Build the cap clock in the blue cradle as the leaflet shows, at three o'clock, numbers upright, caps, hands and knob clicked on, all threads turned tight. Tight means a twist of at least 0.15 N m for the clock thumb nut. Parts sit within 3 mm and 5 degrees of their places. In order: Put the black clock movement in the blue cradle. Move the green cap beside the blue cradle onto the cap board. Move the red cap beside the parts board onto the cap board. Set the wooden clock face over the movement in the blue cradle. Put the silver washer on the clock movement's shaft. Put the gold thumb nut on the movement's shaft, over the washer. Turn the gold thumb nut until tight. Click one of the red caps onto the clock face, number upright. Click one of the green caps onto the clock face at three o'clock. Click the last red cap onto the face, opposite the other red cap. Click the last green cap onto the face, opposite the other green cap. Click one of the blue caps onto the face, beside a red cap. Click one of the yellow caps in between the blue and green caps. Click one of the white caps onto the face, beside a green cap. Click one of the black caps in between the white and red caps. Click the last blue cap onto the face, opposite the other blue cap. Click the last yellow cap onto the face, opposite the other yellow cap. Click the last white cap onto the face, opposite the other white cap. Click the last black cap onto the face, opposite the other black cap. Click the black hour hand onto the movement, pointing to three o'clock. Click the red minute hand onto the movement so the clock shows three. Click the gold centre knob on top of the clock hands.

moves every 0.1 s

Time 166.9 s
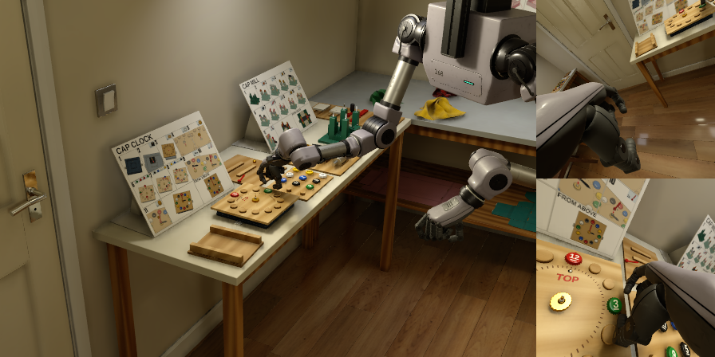C525 R506746761500600499444501583021t516521609i523571610m505543574r489540566l473538559e597701770 L611716616500600500600500501028t516483609i524424610m505457574r489460566l473462559e709687643

R528512512498477502500
R526522510498479502500
R515520506499487501500
R506513502
R500505500
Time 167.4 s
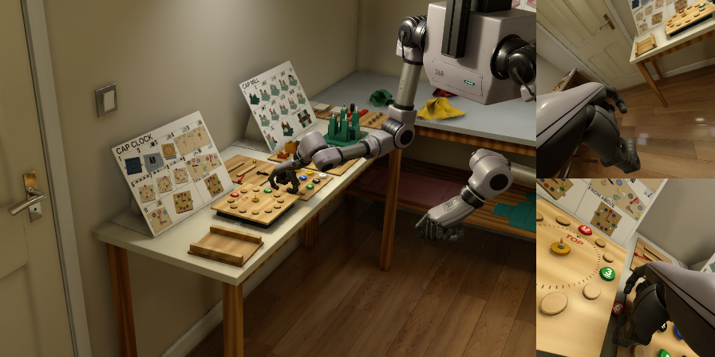C525 R516754765498600497422501563021t516521609i523571610m505543574r489540566l473538559e613705781 L612716616500600500600500502028t516483609i524424610m505457574r489460565l473462559e709687643

hold
hold
hold
R499504500
R499508500
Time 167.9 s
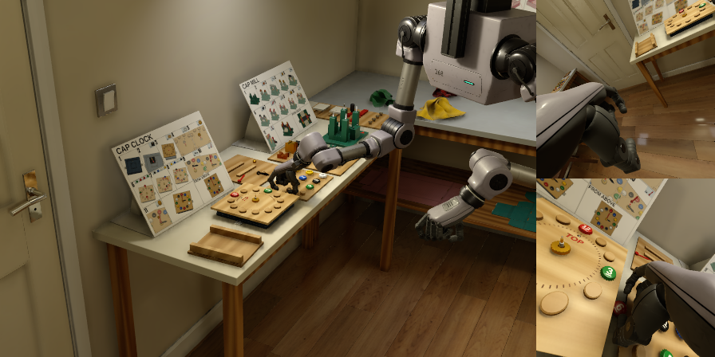C525 R516754765498600496423501563021t516521609i523571610m505543574r489540566l473538559e612705781 L612716616500600500600500502028t516483609i524424610m505457574r489460566l473462559e709687643

R500510500
R500510499
hold
R500502500
hold
Rt500503500i500496500
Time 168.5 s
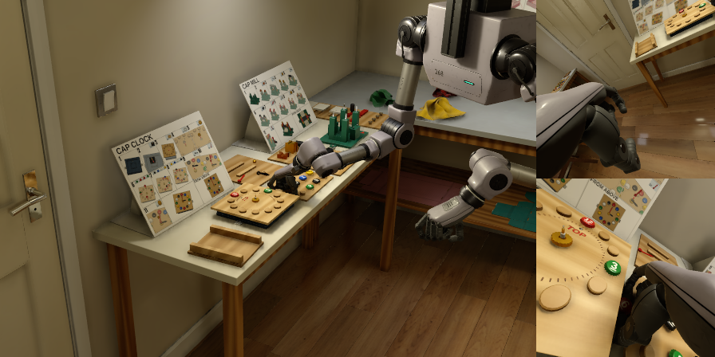C525 R516759765498600496423501563021t516521609i523571610m505543574r489540566l473538559e612705781 L612716616500600500600500502028t516483609i524424610m505457574r489460565l473462559e709687643

Rt500505500i500495500
Ri500495500
Ri500495500
Ri500495500
Ri500497500
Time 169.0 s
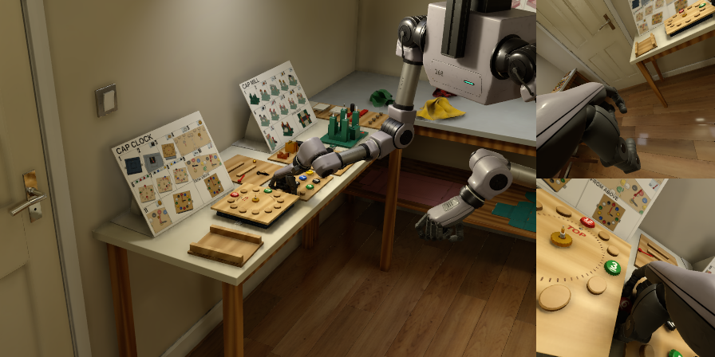C525 R516759765498600496423501563013t516526609i522565610m505543574r489540566l473538559e612705781 L612716616500600500600500502028t516483609i524424610m505457574r489460566l473462559e709687643

Rt500500499i500498498
Rt501502499i500497498m500500497r500500497l500500498
hold
Rt500505499i499496499m500500497r500500497l500500497
Rm500500497r500500497
